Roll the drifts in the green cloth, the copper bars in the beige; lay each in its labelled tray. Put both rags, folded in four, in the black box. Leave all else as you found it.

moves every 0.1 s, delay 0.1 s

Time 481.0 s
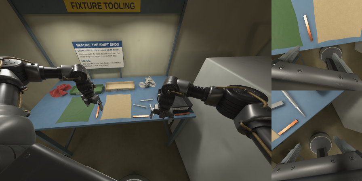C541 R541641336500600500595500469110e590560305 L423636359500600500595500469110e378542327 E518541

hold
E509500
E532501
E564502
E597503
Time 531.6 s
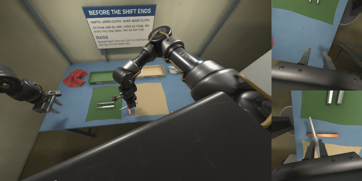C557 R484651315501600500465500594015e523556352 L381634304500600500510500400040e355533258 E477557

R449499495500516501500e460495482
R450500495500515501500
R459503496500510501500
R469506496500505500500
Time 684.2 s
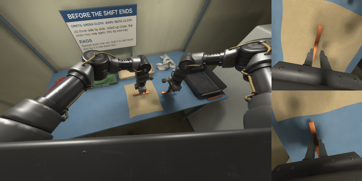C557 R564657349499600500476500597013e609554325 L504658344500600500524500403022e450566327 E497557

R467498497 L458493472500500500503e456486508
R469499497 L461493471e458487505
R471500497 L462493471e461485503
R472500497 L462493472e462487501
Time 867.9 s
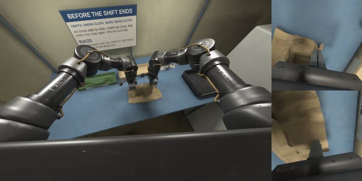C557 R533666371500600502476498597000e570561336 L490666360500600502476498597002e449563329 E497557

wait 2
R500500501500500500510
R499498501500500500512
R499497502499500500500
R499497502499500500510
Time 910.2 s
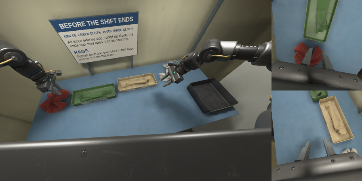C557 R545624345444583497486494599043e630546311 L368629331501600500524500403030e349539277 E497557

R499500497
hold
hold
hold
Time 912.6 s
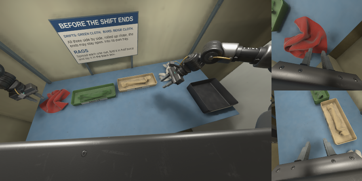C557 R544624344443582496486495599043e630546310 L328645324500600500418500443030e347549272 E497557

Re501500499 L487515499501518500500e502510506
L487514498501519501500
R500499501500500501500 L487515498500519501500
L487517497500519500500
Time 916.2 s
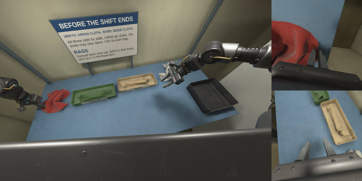C557 R544624344442582496486495599043e630546310 L317666321499600500401499484004e351562280 E497557

hold
L500503499500500500495
hold
hold
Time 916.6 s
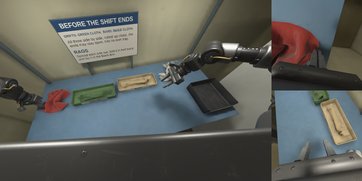C557 R544624344442582496486495599043e630546310 L317666321499600501401499485002e351562280 E497557

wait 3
L500502500
L500498500
L501493500
L501489500
L502488500
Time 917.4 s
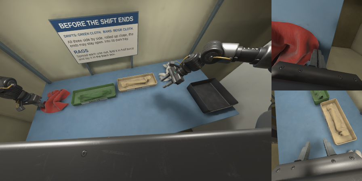C557 R544624344443582496486495599043e631546310 L318664321499600500401499485002e350560278 E497557

L502488500
L502489500500500499500
L501493500
hold
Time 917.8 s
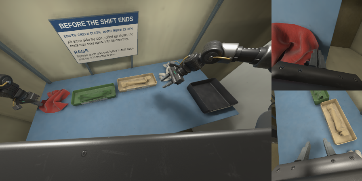C557 R544624344443582496486495599043e631546310 L318659321500600500401500485002e349557277 E497557

hold
hold
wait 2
L499501500
hold
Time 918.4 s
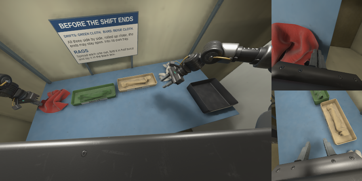C557 R544624344443582496486495599043e631546310 L318659321500600500401500485002e349557277 E497557

hold
L500500500
hold
L501497500
L507484499503498501500
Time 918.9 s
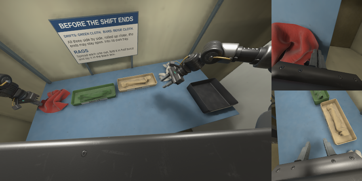C557 R544624344443582496486495599043e631546310 L318659321500600500401500485002e349557277 E497557

L513470498507497501500
L516463496509497501500
L516462496509497501500
L516462497509497502500
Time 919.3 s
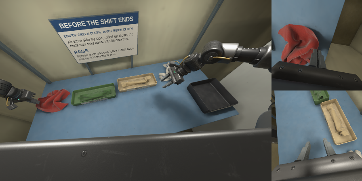C557 R544624344443582496486495599043e631546310 L324645321497599512402500480002e342549260 E497557

L516463498508497502500
R500501500 L516463498508497501500
L515462498508497501500
L514460498509499500500
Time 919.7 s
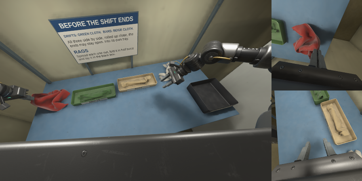C557 R544624344443582496486495599043e631546310 L331628319494597524403500476002e340548244 E497557

L513458499511500500500
L512457500512500500500
L512456500512500499500
L512456500512501499500
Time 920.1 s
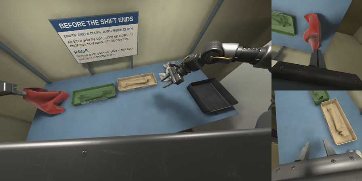C557 R544624344443582496486495599043e631546310 L336609319494591540403504476002e339550232 E497557

L512456500512501500500
L513456500511500500500
L513455500512500500500e501500485
L512455500512500499500e501496484
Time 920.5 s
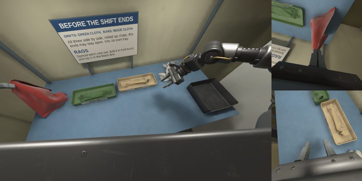C557 R544624344443582496486495599043e631546310 L342590319494583556403507478002e340551224 E497557

Re500500499 L512456499512501499500e502493485
Re500500499 L512456499512501500500e502492486
Re500500499 L512455500512500500500e502490487
L513454500512500500500e503489487
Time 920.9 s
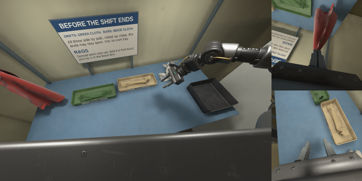C557 R544624344443582496486495599043e631546310 L347571319494572569403511480002e341548218 E497557

L512458500511501500500e503490489
L507474500507501500500e502493492
L502490500
hold
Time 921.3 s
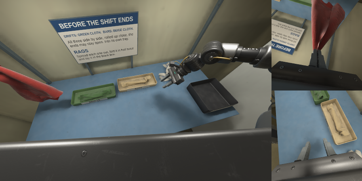C557 R544624344443582496486495599043e631546310 L350559319495564576402513482002e341545215 E497557

hold
L500501500
hold
hold
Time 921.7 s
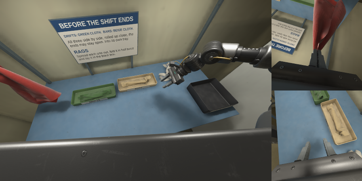C557 R544624344443582496486495599043e631546310 L350559319495564576402513482002e342545215 E497557

hold
B496500500
B485500500
B469500500
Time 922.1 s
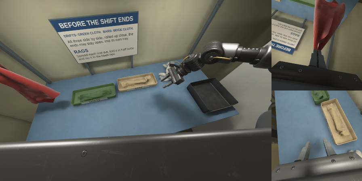C557 R544624344443582495486496599043e631546308 L350560318495565576402513482002e342545213 E497557

B455500500
B448500500
B447500500
B453500500
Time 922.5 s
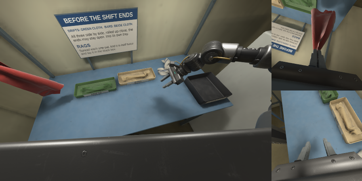C557 R544624345443582496486495599043e631546311 L350559319495564577402513482002e342545217 E497557

B464500500
L500503507 B479500500
hold
hold
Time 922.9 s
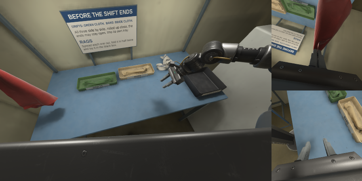C557 R544624345443582496486495599043e631546311 L350559319495564577402513482002e342545216 E497557

hold
hold
hold
hold
